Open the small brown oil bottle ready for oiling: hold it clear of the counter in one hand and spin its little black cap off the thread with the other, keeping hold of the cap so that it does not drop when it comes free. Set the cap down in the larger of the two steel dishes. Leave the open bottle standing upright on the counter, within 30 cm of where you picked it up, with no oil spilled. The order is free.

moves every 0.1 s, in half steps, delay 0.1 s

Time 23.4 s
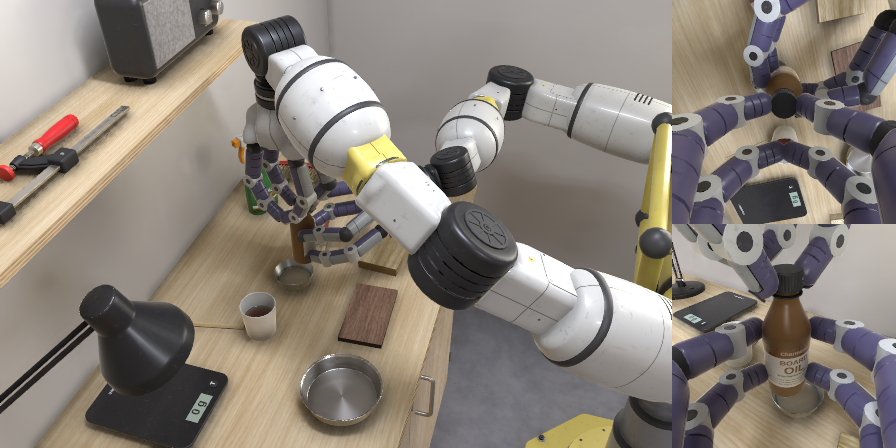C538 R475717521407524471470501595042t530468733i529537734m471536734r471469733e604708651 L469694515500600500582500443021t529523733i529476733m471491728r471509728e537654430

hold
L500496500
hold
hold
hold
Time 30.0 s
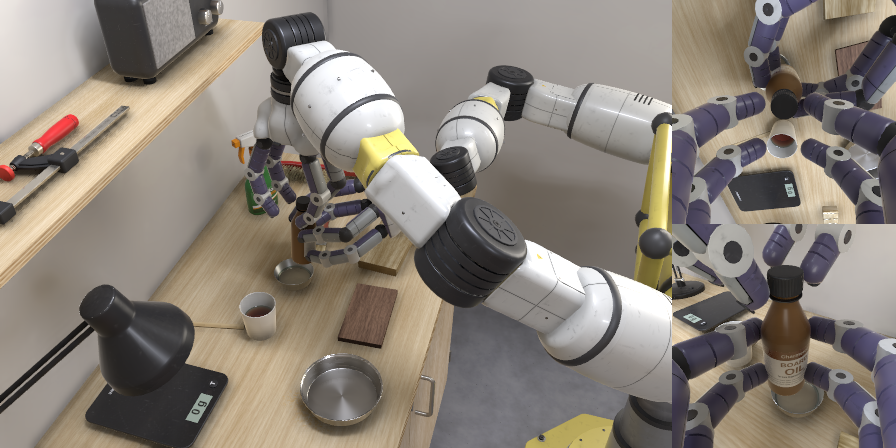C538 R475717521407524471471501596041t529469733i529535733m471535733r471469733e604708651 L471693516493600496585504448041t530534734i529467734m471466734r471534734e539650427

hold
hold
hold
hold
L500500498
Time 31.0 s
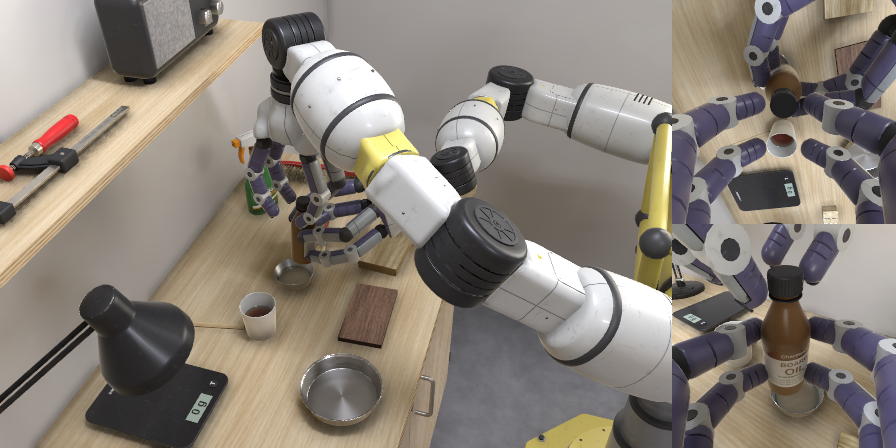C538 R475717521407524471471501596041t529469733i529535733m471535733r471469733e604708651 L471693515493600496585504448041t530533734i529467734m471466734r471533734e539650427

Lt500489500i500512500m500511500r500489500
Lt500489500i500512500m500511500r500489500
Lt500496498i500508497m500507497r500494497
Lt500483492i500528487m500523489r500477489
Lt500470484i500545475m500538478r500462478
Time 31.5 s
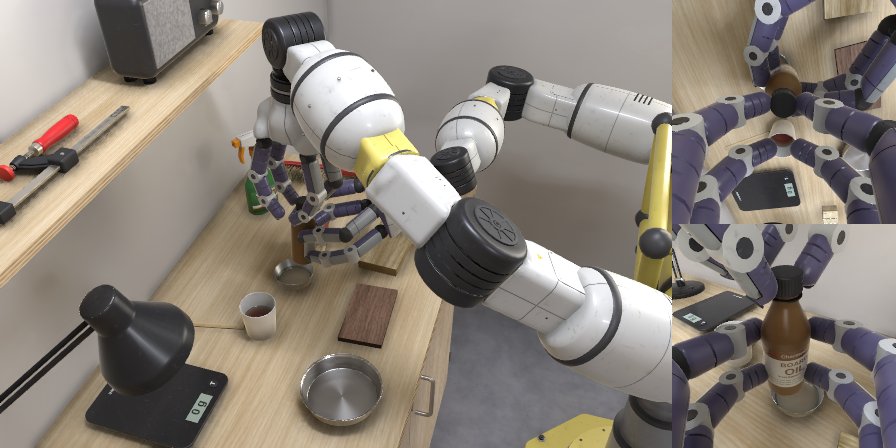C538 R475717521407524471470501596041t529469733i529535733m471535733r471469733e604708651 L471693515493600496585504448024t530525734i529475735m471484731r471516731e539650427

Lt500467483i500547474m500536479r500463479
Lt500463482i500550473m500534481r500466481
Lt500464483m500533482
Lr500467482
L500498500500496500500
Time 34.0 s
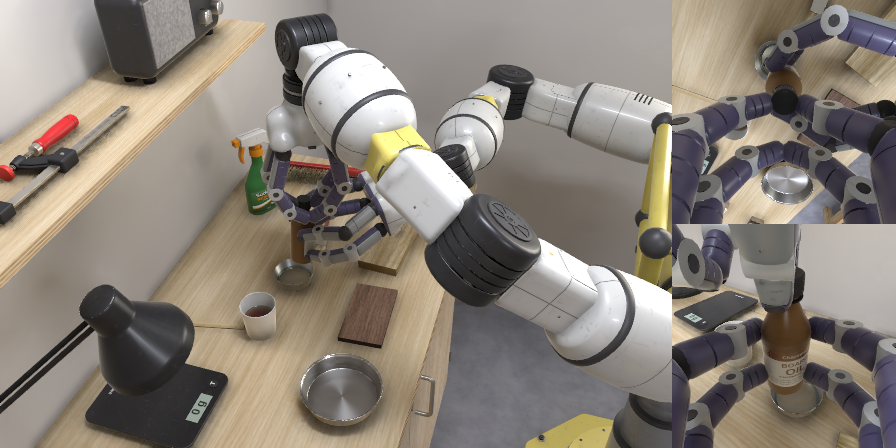C538 R475717521408525470470501595040t529469733i529535733m471534733r471469733e604708652 L476694514493600495598508521020t528523734i529477734m471491728r471509728e542646423

Lt502473488i498538482m500526487r500474487
Lt501491496i499514495m500509496r500491496
Lt500501500i500499500m500499500r500501500
Lt500503500i500497500m500497500r500503500
Lt500504500i500495500m500496500r500504500
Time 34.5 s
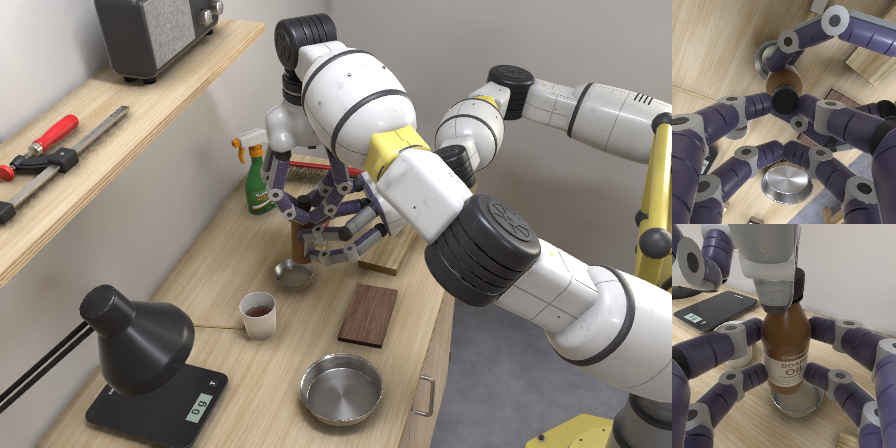C538 R475717521408525471470501595040t529469733i529535733m471534733r471469733e604708652 L476694514493600495597507521025t528526734i529475734m471488729r471511729e542646423

Lt501509500i500490500m500485503r500515503
Lt501509500m500483505r500517505
Rt501531487i500448474m500453479r500546480 Lt501507500i500494501m500484505r500516505
Lt501500500m500490503r500510503
hold
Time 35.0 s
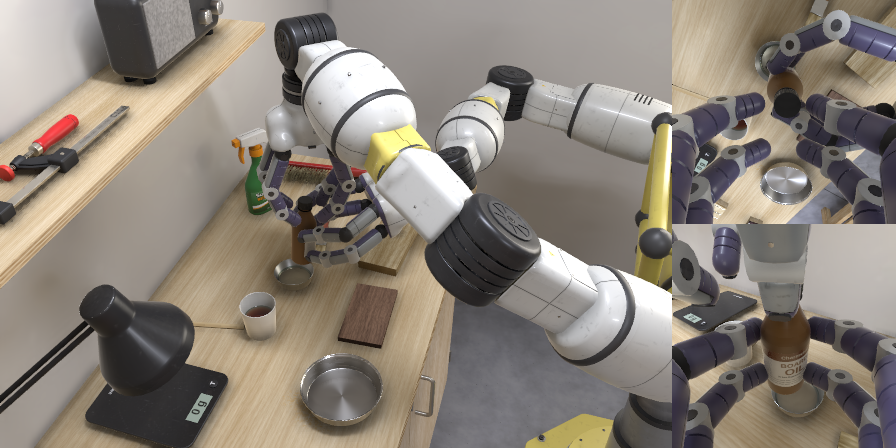C538 R475717521407524471471501596040t530469733i529535733m471534733r471469733e604708651 L476694515493600496597507522045t529536734i529466735m471470734r471530734e542646423

Lr500503501
hold
L500500500500504500500m500499500
L494500499498522500500r500501500
L490500498498540500500
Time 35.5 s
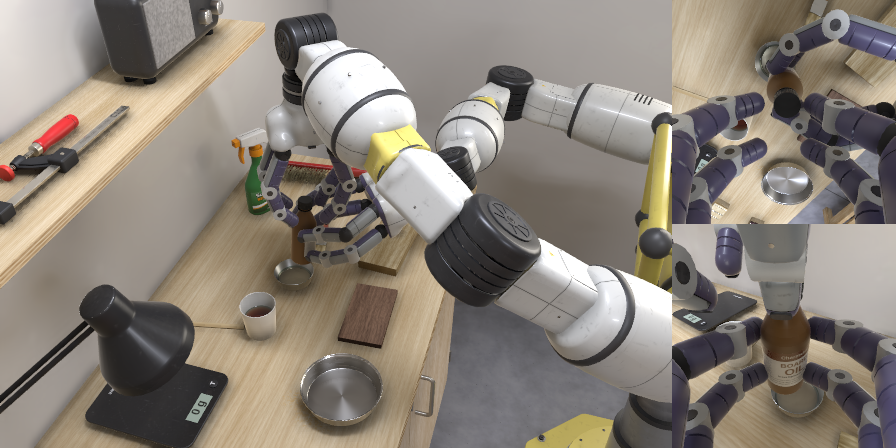C538 R475717521407524471471501596040t530469733i529535733m471534733r471469733e604708651 L476694514493600496599508515043t530534734i529466735m471467734r471533735e542646423

L488500499497548497500
L487500501497550497500e495506511
L487500503497552497500
L487500503496550499500
L487500505496550499500
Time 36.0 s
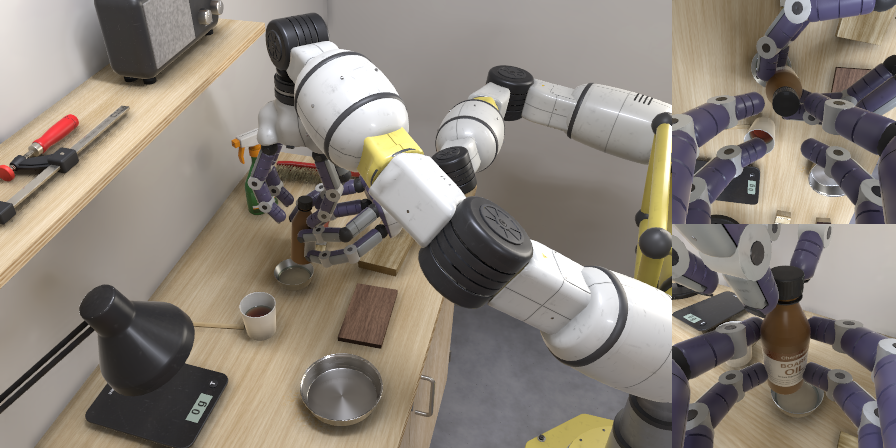C538 R475717521407524471471501596040t530469733i529535733m471534733r471469733e604708651 L473693515494600496595505468043t530534734i529466735m471467734r471534735e540649426

L489500506496546499500
L493500503498526502500
L498500500498508502500
hold
hold
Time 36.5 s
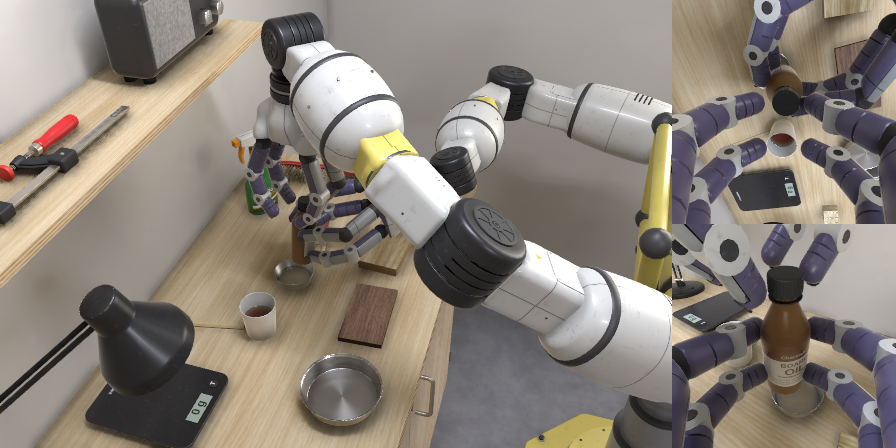C538 R475717521407524471471501596040t530469733i529535733m471534733r471469733e604708651 L471693515493600496585503447043t530534734i529466735m471467734r471534735e539651428

L500486500
L500468500
L496448499505500495500
R498498500 L493444494506500491500
R482500506 L489452494506498491500
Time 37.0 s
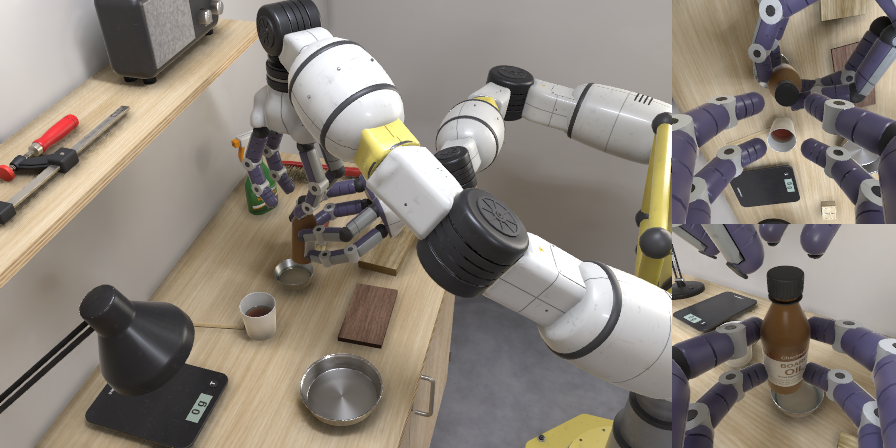C538 R475717521407524471471501596040t530469733i529535733m471534733r471469733e604708651 L470684515497600499585502447043t530534734i529466735m471467734r471534735e541649433

R464500515 L491466496503498495500
R437500527502500498500 L494482499500500498500
R417498535503500497500e496482489 L498496500
R406496539501498494500e494474480 Le504492499
R403494540501498494500e491474476
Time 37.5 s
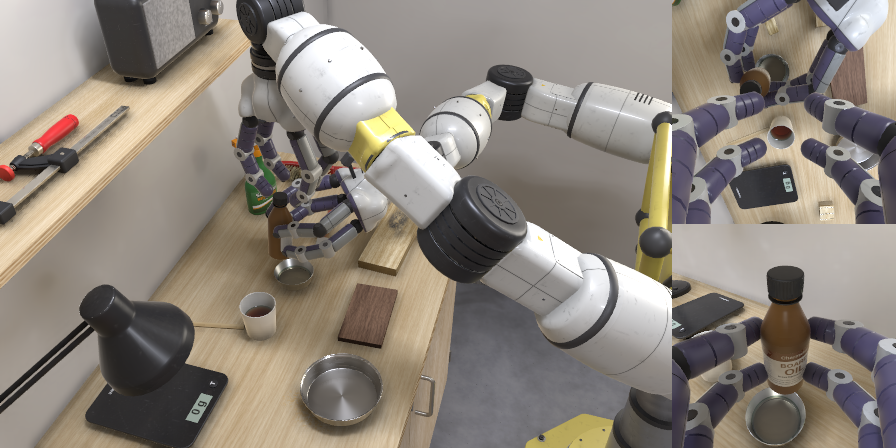C538 R457717528408527472470500596040t530469733i529535733m471533733r471469733e602705648 L469679514500600500585500448043t530534734i529466735m471467734r471534735e541647436

R398500543504500493500
R397498543503502495500
R401508540503500495500
R407524541503502497500
R420546538500502498500
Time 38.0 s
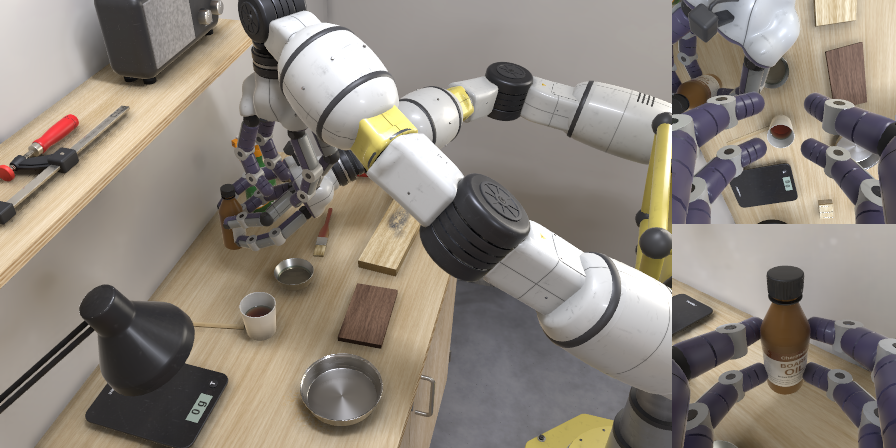C538 R431720538410534472469499595040t530469733i529535733m471533733r471469733e598700636 L469679514500600500585500448043t530534734i529466735m471467734r471534735e542647437

R436562529500502500500
R459558520
R477548511
R491524504
R498510500t499532487i500448475r500547479
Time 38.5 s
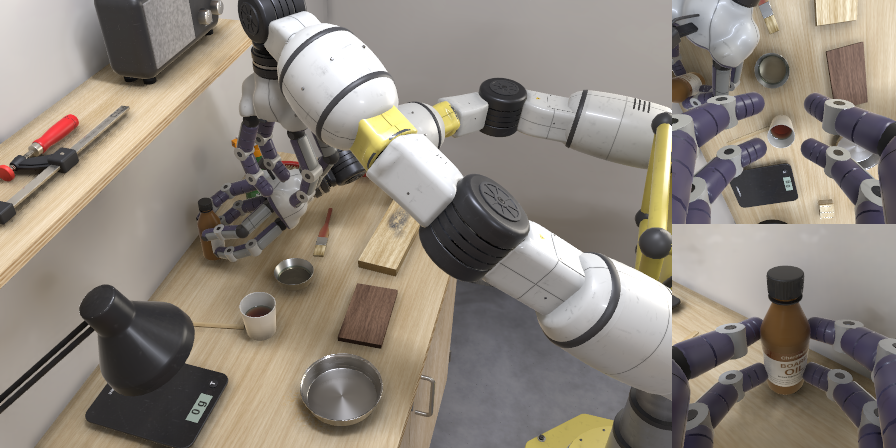C538 R421733543411535472470499595040t530469733i529535733m471533733r471469733e595708631 L469679514500600500585500448043t530534734i529466735m471467734r471534735e542647437

R500500498
hold
hold
R500504500
R500510500e500500500
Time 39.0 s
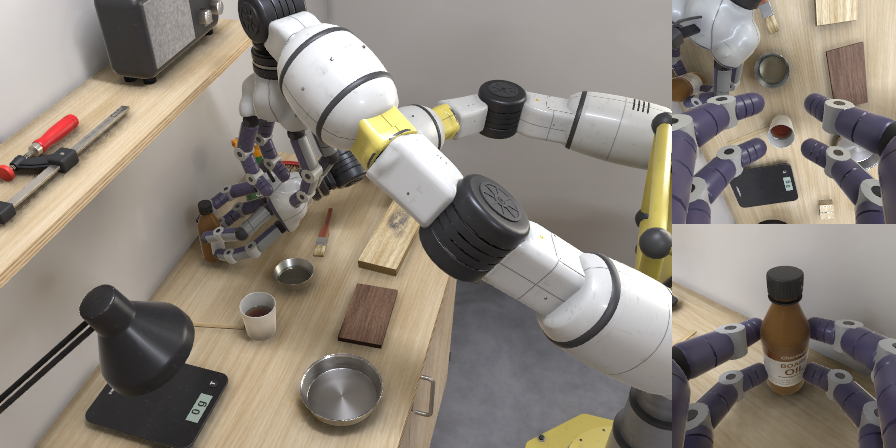C538 R421733543410535472470499595040t529469733i529535733m471534733r471469733e595709631 L469679514500600500585500448043t530534734i529466735m471467734r471534735e542647437

R500516500
R500514500
hold
hold
R500502500t500524491i500460483m500464486r500536485
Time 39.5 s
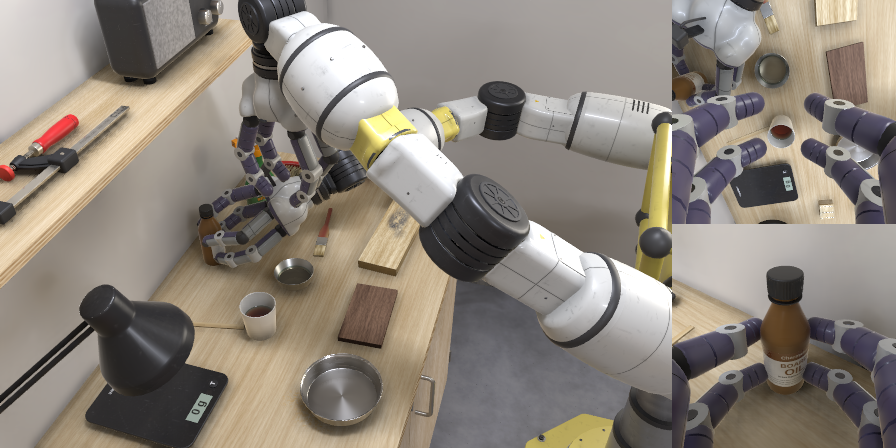C538 R421736543410534472470499595040t529469733i529535733m471534733r471469733e595709631 L469679514500600500585500448043t530534734i529466735m471467734r471534735e542647437

Rt500508498i500486496m500487497r500513497
Rt500499500i500501500m500501500r500499500
Rt500497500i500503500m500503500r500497500
Rt500496500i500504500m500505500r500496500
Rt500489500i500509500m500510500r500488500
